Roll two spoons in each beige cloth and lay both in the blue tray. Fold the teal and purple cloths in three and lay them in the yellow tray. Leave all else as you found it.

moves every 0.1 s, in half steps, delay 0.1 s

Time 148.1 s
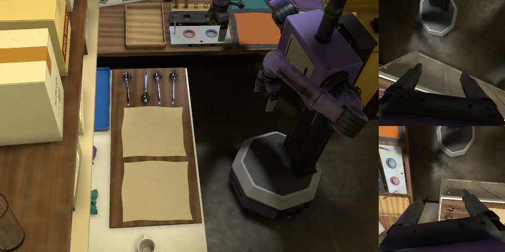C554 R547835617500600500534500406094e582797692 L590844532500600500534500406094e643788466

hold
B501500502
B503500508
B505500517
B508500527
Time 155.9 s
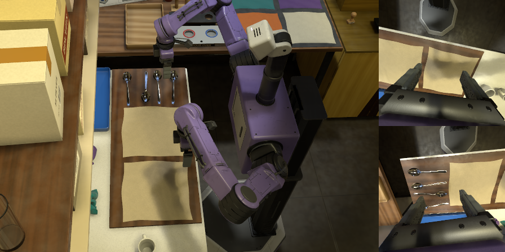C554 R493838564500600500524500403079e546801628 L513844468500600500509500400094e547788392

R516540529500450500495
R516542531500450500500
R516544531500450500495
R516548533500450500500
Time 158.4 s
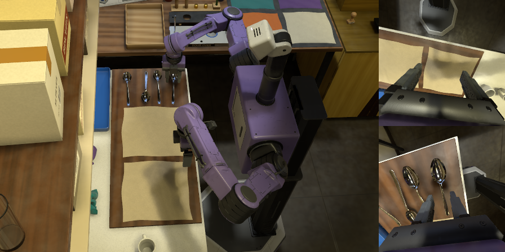C554 R502875582500600500600500499040e564833637 L513844468500600500509500400094e547788392

R500514504
R502526506
R502536506500500500497
R502542506
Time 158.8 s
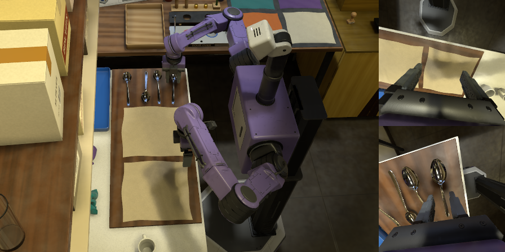C554 R502877582500600500600500499034e565834637 L512844468500600500509500400094e547788392

R502544504500500500497
R502538502
R502532502
hold
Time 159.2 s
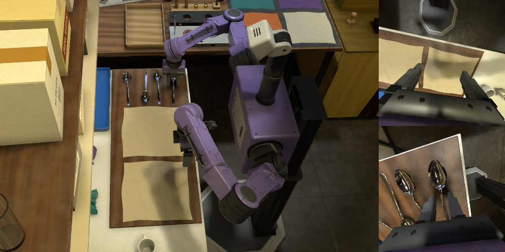C554 R502883583501600500600499499031e566836636 L512844468500600500509500400094e547788392

R500510500
hold
R500500500502500502497
R500500500
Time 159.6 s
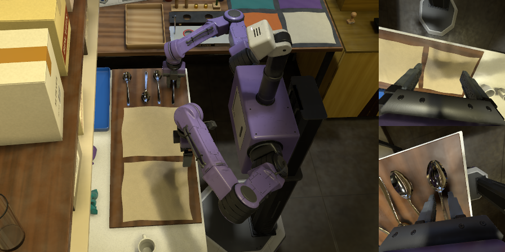C554 R502885583500600499600500499031e566836636 L513844468500600500509500400094e547788392

hold
R500500500500500500500
R500500500500500500497
hold
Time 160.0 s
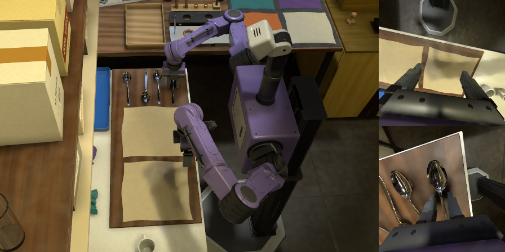C554 R502885583500600500600500499025e566836636 L513844468500600500509500400094e547788392

R500500500500500500497
hold
R500500500500500500497
hold
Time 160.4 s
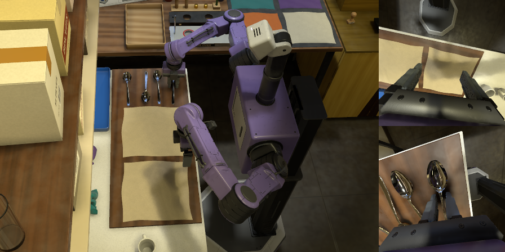C554 R502885583500600500600500499019e566836636 L512844468500600500509500400094e547788392

R500500500500500500497
hold
R500500500500500500497
hold
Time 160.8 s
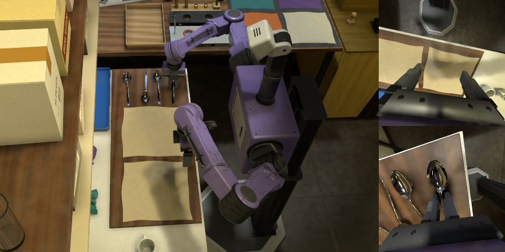C554 R502885583500600500600500499013e566836636 L512844468500600500509500400094e547788392

R500500500500500500497
hold
R500498500500500500497
hold
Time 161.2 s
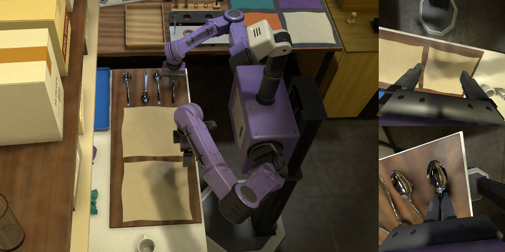C554 R502885583500600500600500499006e566836636 L512844468500600500509500400094e547788392

hold
hold
R500488498500498500497
R498478494
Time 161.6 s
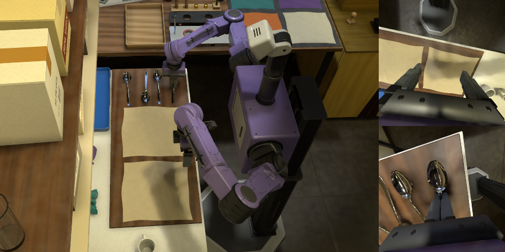C554 R502885583500600500600500499006e566836636 L512844468500600500509500400094e547788392

R493464486
R488458475500498500507
R480454461
R473456450
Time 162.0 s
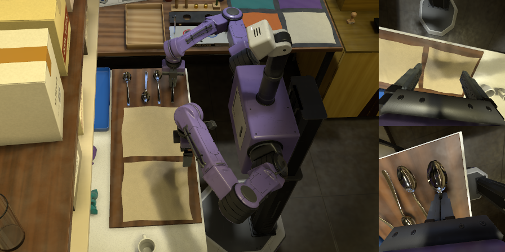C554 R501879580500600500600500500006e562831637 L513844468500600500509500400094e547788392

R466458436
R461464424498498500500
R457468415
R452476407e402404446
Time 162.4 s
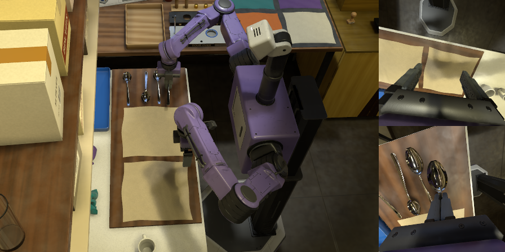C554 R495873570500600500600500501006e549816633 L512844468500600500509500400094e547788392

R448482401500498500500e400412436
R447488395
R445494393498498500500
R445500391
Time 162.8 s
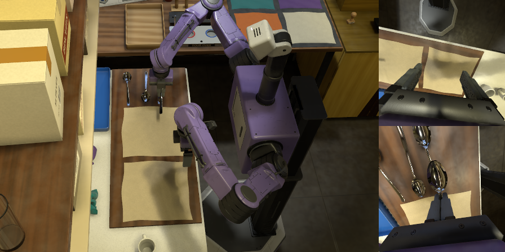C554 R487871555501600501600499502006e534803622 L512844468500600500509500400094e547788392

R447506393498498502500
R447512395498496502500e418476411
R450518401e427490414
R452524409
